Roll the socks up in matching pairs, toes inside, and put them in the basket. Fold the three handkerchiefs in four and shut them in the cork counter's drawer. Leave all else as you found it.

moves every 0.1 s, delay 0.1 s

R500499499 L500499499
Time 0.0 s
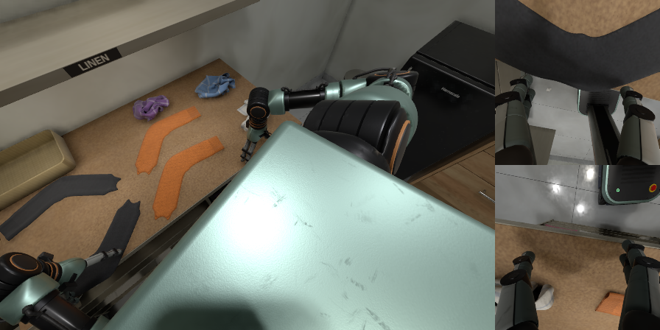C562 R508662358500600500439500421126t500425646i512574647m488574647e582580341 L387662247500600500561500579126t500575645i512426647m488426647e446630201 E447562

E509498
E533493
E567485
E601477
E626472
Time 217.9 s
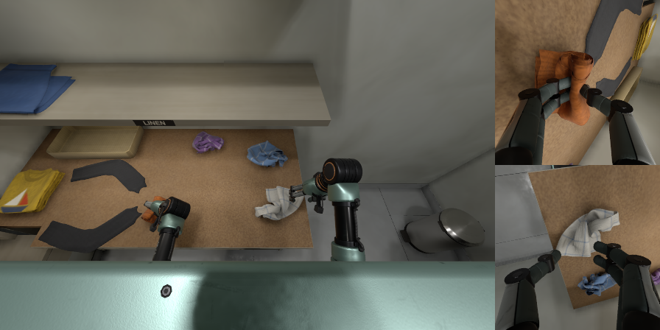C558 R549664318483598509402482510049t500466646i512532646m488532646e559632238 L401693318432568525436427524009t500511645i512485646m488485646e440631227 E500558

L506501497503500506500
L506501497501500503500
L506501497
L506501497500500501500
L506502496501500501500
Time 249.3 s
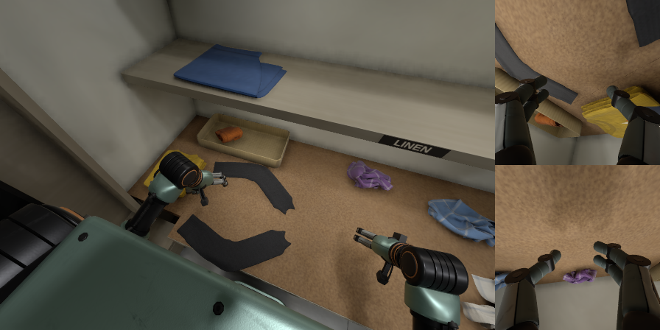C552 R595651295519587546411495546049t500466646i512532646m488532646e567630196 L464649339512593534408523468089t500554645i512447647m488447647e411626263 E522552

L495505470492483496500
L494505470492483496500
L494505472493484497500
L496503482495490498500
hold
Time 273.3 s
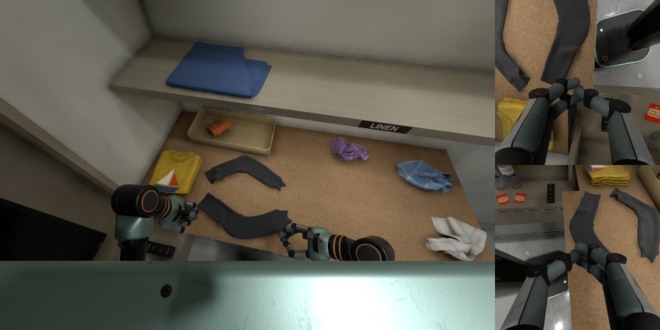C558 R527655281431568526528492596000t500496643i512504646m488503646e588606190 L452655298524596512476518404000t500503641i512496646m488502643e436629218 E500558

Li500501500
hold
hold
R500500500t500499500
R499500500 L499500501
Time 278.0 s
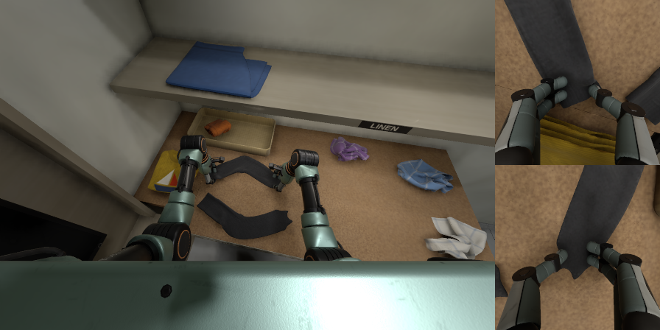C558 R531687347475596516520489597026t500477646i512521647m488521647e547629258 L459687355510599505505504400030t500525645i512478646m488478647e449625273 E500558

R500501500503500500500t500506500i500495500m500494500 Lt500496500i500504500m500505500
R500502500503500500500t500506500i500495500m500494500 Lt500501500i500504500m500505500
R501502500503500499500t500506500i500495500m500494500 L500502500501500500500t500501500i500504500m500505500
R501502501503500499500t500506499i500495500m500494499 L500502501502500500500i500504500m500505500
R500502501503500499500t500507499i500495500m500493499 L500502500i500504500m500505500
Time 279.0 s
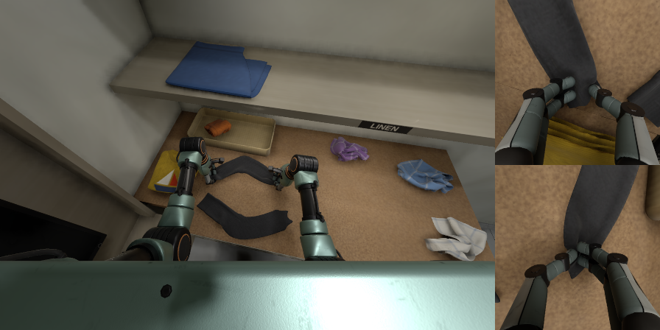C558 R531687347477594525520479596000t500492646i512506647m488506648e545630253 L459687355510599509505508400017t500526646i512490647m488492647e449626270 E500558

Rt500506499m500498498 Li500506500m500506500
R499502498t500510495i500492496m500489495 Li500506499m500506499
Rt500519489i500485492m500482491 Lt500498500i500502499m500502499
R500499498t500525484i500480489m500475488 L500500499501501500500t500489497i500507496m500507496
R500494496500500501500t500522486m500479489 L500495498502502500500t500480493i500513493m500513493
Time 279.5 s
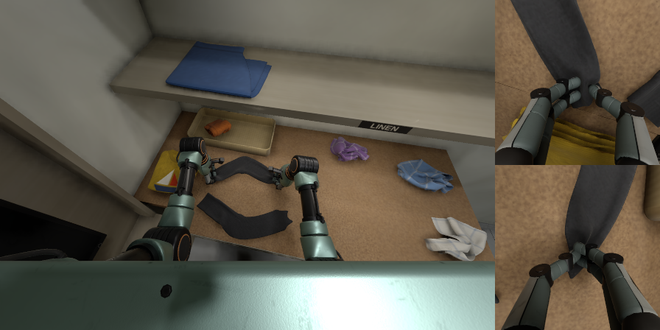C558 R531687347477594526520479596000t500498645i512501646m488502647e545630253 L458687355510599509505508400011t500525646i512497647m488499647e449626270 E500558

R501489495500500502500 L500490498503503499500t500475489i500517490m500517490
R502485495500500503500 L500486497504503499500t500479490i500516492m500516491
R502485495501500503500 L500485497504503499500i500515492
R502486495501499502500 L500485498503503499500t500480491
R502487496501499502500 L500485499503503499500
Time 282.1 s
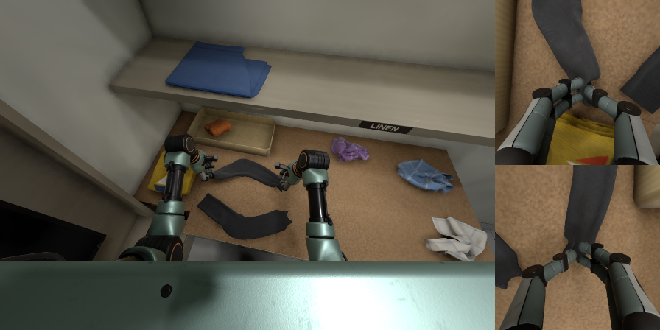C558 R537676342480596521526485595011t500485645i512513647m488513647e547631251 L458676354525596516497517402000t500518644i512501645m488503644e443628265 E500558

R516501496491508491500 L499500499500502488500
R516501496491509491500t500498500i500506500 L499500499500502488500
R514500496492508492500m500502499 L499499500500502489500
R509500497495505495500 L499499499500501493500
L500499499500500497500
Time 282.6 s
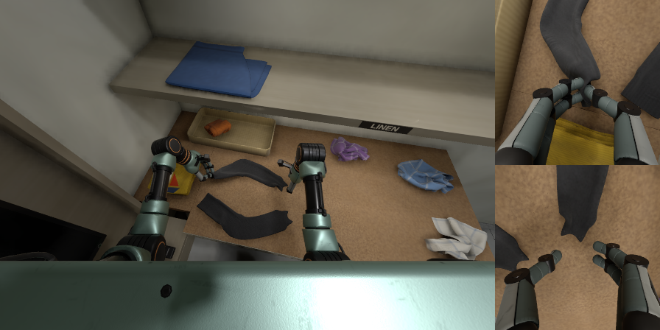C558 R545677340498600507540495592046t500468645i512531647m488531647e546629257 L458676354546588514497517402000t500518644i512501645m488503644e432628266 E500558

Ri500499499 L501499498500500499500
Rt500501500m500499500
L500499499
R500499499
hold
R501499498
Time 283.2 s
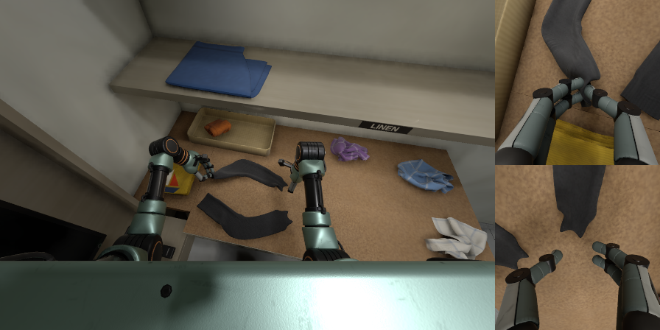C558 R546677340499600506540495591045t500469645i512530646m488530646e546629257 L458676354547587514497517402000t500518644i512501645m488503644e432627266 E500558

hold
hold
hold
L502499499 B500500501
L504500500500501500500 B500500504
L507499501500502500500 B500499508
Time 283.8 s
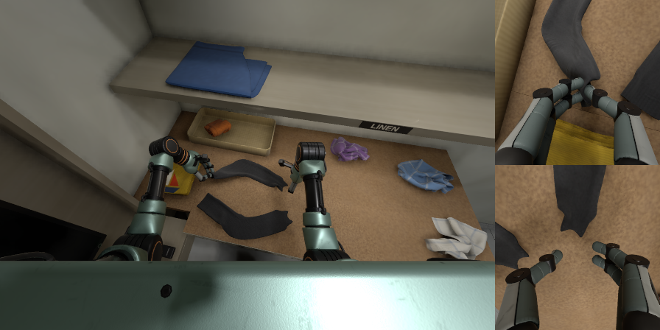C558 R546677340499600506540495591045t500469645i512530646m488530646e546629257 L458676354547587514497517402000t500518644i512501645m488503644e432628266 E500558

L510499503500503500500 B500498512
L513499503500503500500 B501498516
L516499503500504500500 B501498519
L517499504500504500500 B501498520
L517499504500504500500 B500498521
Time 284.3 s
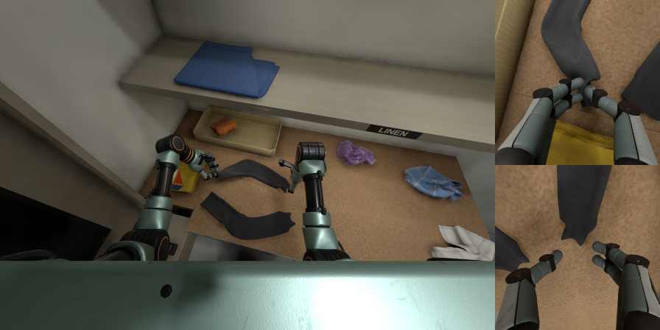C558 R546677340499600506540495591045t500469645i512530646m488530646e546629257 L464676355548587511492517402000t500518644i512501645m488503644e436627269 E500558

L517499503500504500500 B500498521
L517498502500504500500 B500498521
R500499499 L515498502501504500500 B501498519
L513499502501503500500 B501498516
L509500501500502500500 B500498512
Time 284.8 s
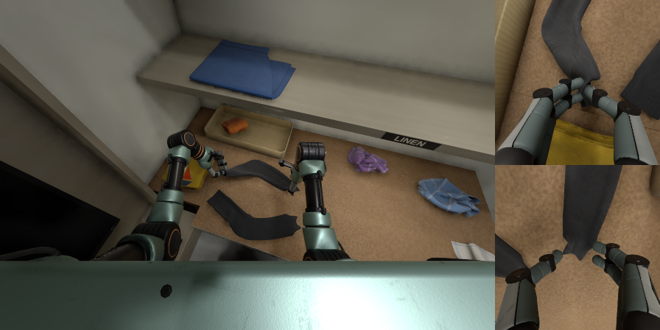C558 R546677340499600506540495591045t500469645i512530646m488530646e546629258 L474676358549587508484518403000t500518644i512501645m488503644e443625273 E500558

L506499501 B500499508
L503498499500501500500
hold
hold
hold
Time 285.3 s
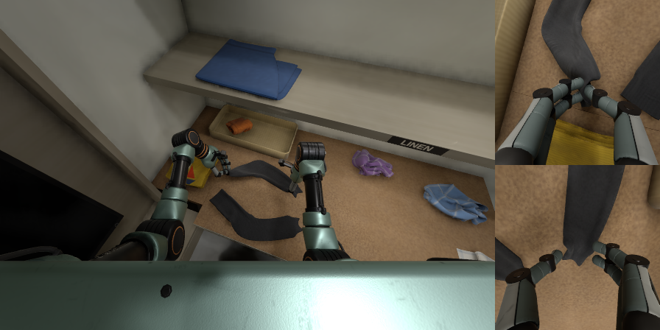C558 R546677340499600506540495591045t500469645i512530646m488530646e546629257 L476676358549587507482517403000t500518644i512501645m488503644e445624274 E500558

R500504501500501501500t500501500
R500510503500503501500t500506499i500496500m500496500
R500512504500503501500t500503500i500497500m500497500
R499511503500503501500t500506499i500496499m500496499
R499508502t500513497i500490498m500490498
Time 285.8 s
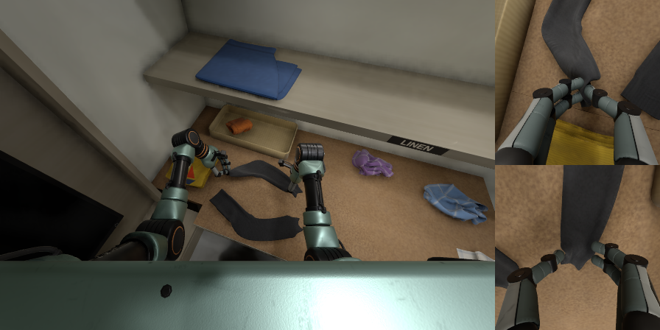C558 R546681341498600506543496590039t500472645i512528646m488528646e547629258 L476676358549587507482517403000t500518644i512501645m488503644e445624274 E500558

R500506500t500502500i500498500m500498500
R500505499t500496501i500501501m500501501
R500505499
R500505499
R500504499
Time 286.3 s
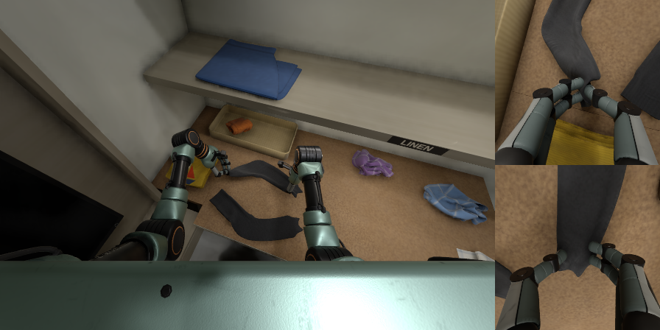C558 R546685342498600506544496589034t500474645i512525646m488525646e548629258 L476676358549587507482517403000t500518644i512501645m488503644e445624274 E500558

R500503499i500501500
R500502499
R500502499
hold
hold
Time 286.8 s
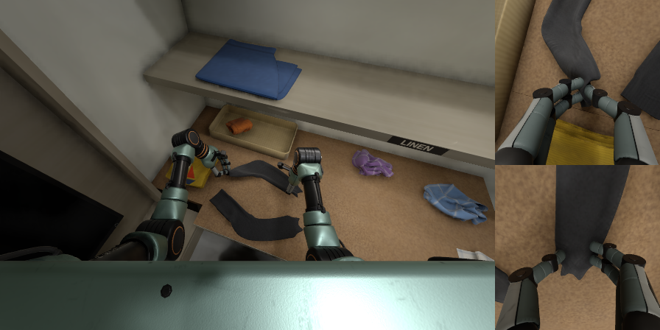C558 R546687342497600506544496589036t500473645i512526646m488526646e548629258 L476676358549587507482517403000t500518644i512501645m488503644e445624274 E500558

Rt500503500i500496500m500496500
Rt500504500i500495500m500495500
hold
R500500500t500504500i500495500m500495500
Rt500504500i500495500m500495500
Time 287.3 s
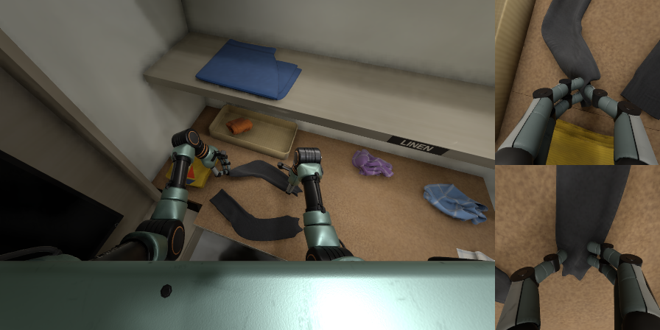C558 R546687342497600506544496589028t500476645i512521646m488521647e548629259 L476676358549587507482517403000t500518644i512501645m488503644e445624274 E500558

Rt500504500i500495500m500495500
Rt500505500i500495500m500495500
Ri500495500m500495500
Rt500505500i500495500m500495500
Rt500505500i500495500m500495500
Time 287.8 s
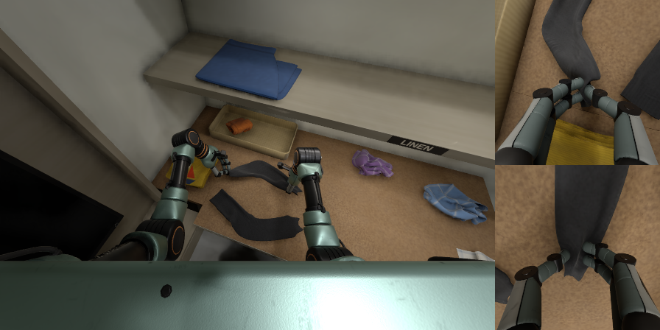C558 R546687342497600506544496589017t500481645i512514647m488514647e548629259 L476676358549587507482517403000t500518644i512501645m488503644e445624274 E500558

Rt500505500i500495500m500495500
Rt500505500i500495500m500495500
Rt500505500i500495500m500494500
Rt500505500i500495500m500494500
Rt500505500i500494500m500494500
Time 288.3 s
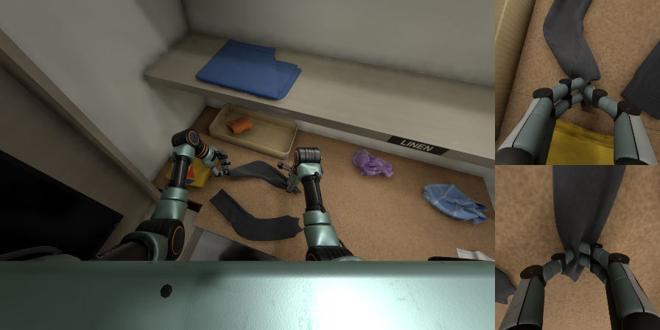C558 R546687342497600506544496589003t500487646i512507647m488507647e548629259 L476676358549587507482517403000t500518644i512501645m488503644e445624274 E500558

Rt500506500i500494500m500494500
Rt500506499i500494499m500494499
Rt500503499i500497499m500497499
Rt500512494i500490495m500489495
Rt500521489i500483491m500482491
Rt500527484i500478488m500477487
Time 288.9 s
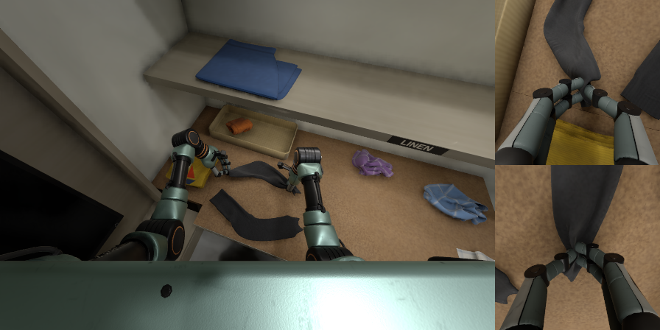C558 R546687342498600506544495589000t500490646i512503647m488504648e548629259 L476676358549587507482517403000t500518644i512501645m488503644e445624274 E500558

Rm500478488
Rt500526485i500480489
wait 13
R500495496501499501500
R501490495
R502486494502498500500
R503486495502498500500
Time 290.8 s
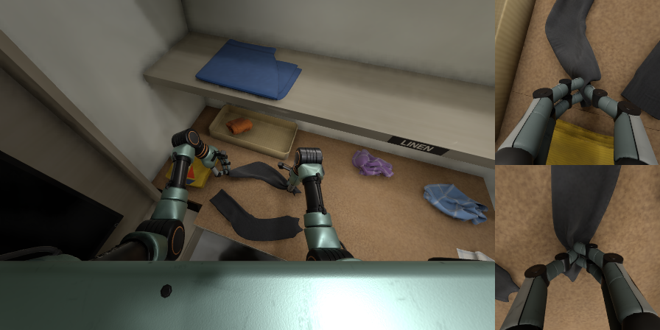C558 R546685341497600507544495590000t500491646i512502647m488503647e548630257 L476676358549587507482517403000t500518644i512501645m488503644e445624274 E500558

R502486495502498501500
R502486495502498501500
R502487495502498500500
R502487495
R501491497501499500500
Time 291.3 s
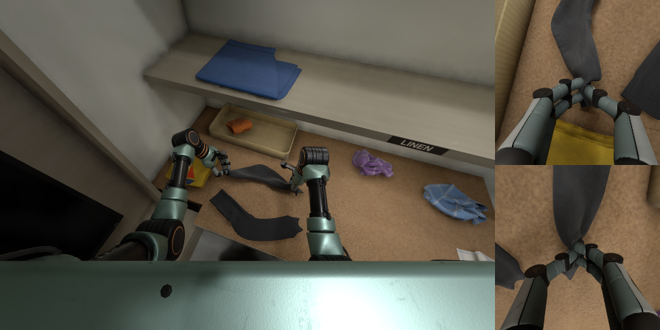C558 R547678339496599511540492591000t500491646i512502647m488503647e548630254 L476676358549587507482517403000t500518644i512501645m488503644e445624274 E500558

hold
hold
hold
R499491495504499502500 L500491497502502500500
R498483490507498503500 L501483495504503501500
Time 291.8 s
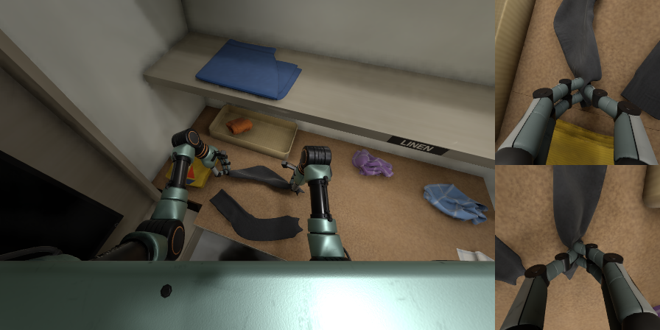C558 R547676338495599512540491591000t500491646i512502647m488503647e549630253 L476676358549587507482517403000t500518644i512501645m488503644e445624274 E500558

R498480487509498503500 L501479494506504501500
R497480488509498503500 L501479493506504501500
R497480489509498504500 L500480494505505501500
R496480490509497504500 L501479495505505501500
R497481490508497503500 L501480495505504501500
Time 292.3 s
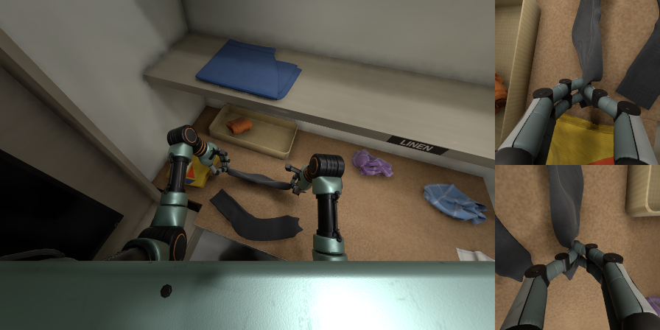C558 R545665333488595529536477590000t500491646i512502647m488503647e549632240 L476665355548587512473527407000t500518644i512502645m488503644e447626270 E500558

R497482489508498503500 L501481494504504501500
R496484483503499504500 L498484488501503501500
R495487478498499505500 L496487482498502501500
R495489476496498505500 L495489478496501501500t500480491
R495490476495498505500 L496489478495501501500
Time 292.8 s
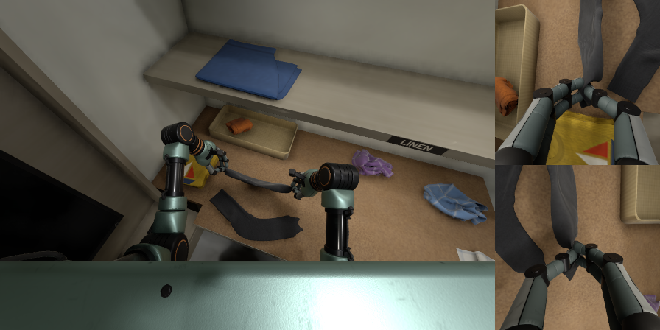C558 R543657326481593532536476590000t500491646i512502647m488503647e550631233 L475658350547588511469528409000t500518644i512502645m488503644e447627267 E500558

R494490476495499505500 L496490478495502500500
R494491476495499505500 L495491479496502500500
R494494476495499505500 L494493478
R494497477495499506500 L494496476
R494499477495500506500 L494499476
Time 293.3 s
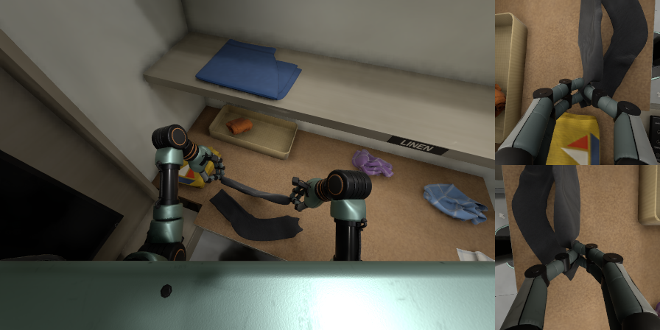C558 R540654312471593523535488593000t500491646i512502647m488503647e554631225 L472653337547588505467522408000t500517644i512502645m488503644e446629260 E500558

R494500477496500505500 L494500476501500500500
R493500476496499505500 L494500476
R493499477495499505500 L493499476501500500500
R494499477495499505500 L493499476
R494500478496500506500 L493500477
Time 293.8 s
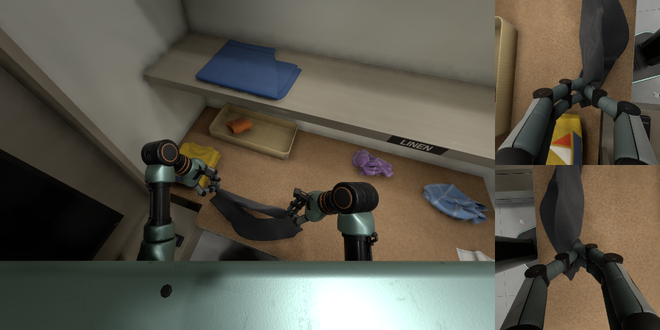C558 R536653301463592516535498594000t500491646i512502647m488503647e557629219 L469653326547588506467524409000t500517644i512502645m488503644e443631250 E500558

R493501478496500507500 L494501478500500501500
R493502477496500509500 L493502478499500502500
R493503478497500510500 L493502478498500502500
R493503478497500510500 L493502478498500502500
R493502478497500510500 L493502478
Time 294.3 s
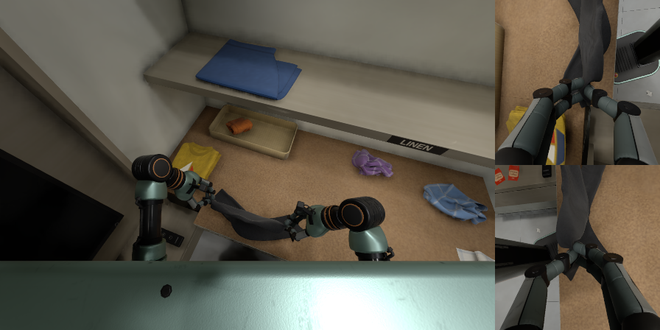C558 R532655290450586510535509593000t500491645i512502647m488503647e568625209 L465654315544589505467522408000t500517644i512502645m488503644e439632240 E500558

R493502478497501510500 L493502478498500501500
R493503478496501509500 L493502479498500502500
R493503480497500509500 L494502480498500502500
R495502487498500506500 L496501487
hold
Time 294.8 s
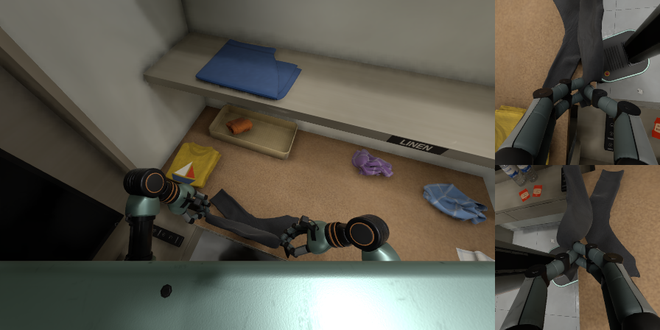C558 R528656279436577506533521592000t500491645i512502647m488503647e582616198 L462656304542591503466518408000t500517644i512502645m488503644e434631229 E500558

L499500500
hold
hold
hold
hold
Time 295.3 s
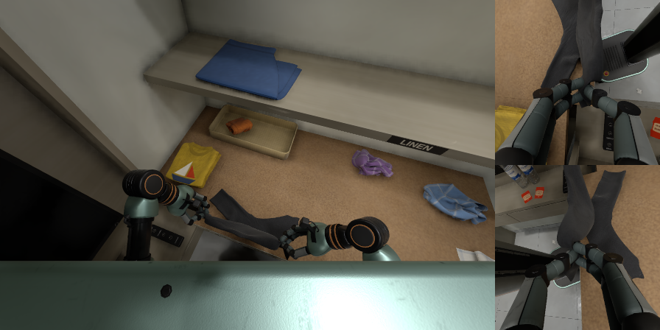C558 R528656279436577506533521592000t500491645i512502647m488503647e582616198 L461656304542591502466518408000t500517644i512502645m488503644e434631229 E500558

hold
hold
hold
hold
hold
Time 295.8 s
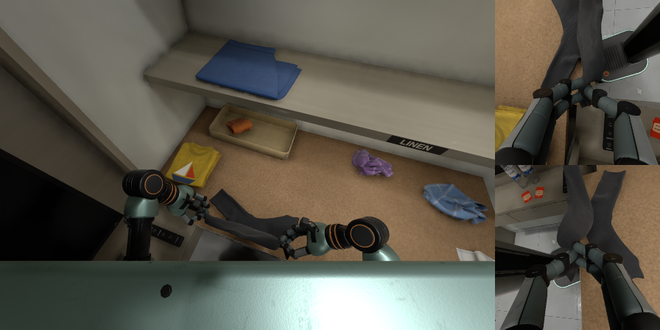C558 R528656279436577506533521592000t500491645i512502647m488503647e582616198 L461656304542591502466518408000t500517644i512502645m488503644e434631229 E500558

hold
hold
hold
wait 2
R500500499 L500500499
R497502500497499498500 L502502497499501498500
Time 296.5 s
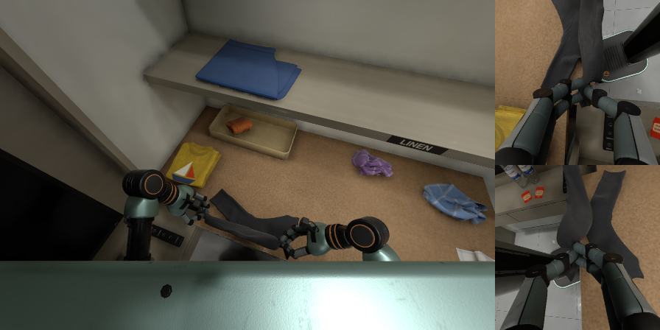C558 R528656279436577506533521592000t500491645i512502647m488503647e582616198 L462656304542591502466518408000t500517644i512502645m488503644e434631229 E500558

R494505500494498497500 L505504496497501497500
R491505501492498496500 L505506495496501496500
R491505500492498496500 L505506495495501496500
R492505500492498496500 L505506494495501495500
R493504500492497497500 L506505495496500496500
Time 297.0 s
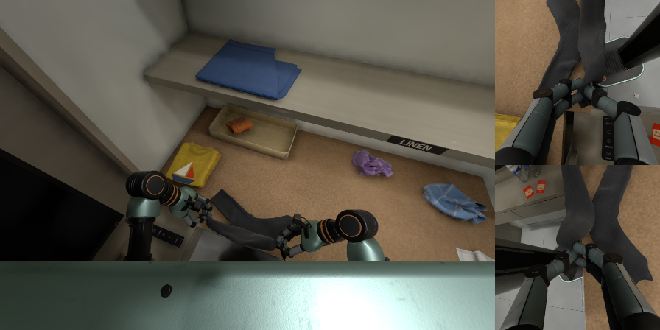C558 R526659279440580496532528590000t500491645i512502647m488503647e565622203 L464658302546589497466515407000t500517643i512502645m488503644e434631229 E500558

R495502500494498498500 L504503496498500497500
hold
hold
hold
hold
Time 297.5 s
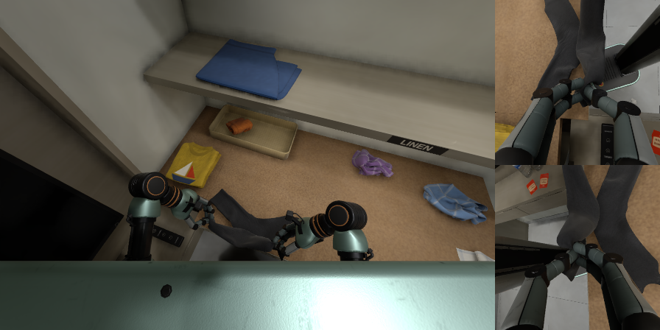C558 R524660279443581488531535589000t500491645i512502647m488503647e555625207 L466660301550586494466513407000t500517643i512502645m488503644e433631228 E500558

R505500500502501501500 L502499501499501499500
R509499500504502502500 L504499503499501497500
R512499500505502503500 L506498504499501495500
R512498500505502504500 L506498503499500495500
R512498501505502504500 L505498503498500495500
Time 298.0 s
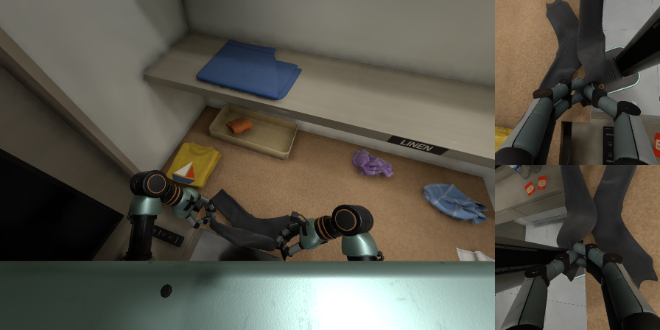C558 R526660279441580493531531590000t500491645i512502647m488503647e566623205 L467660302553584492465513407000t500517643i512502645m488503644e432631230 E500558

R511498501505502503500 L504498504498501495500
R511498501505502503500 L504498504499501495500
R511498500504502504500 L504498504499501495500
R511498500504502504500 L505498503499501495500
R511499500505502503500 L505499503499501495500
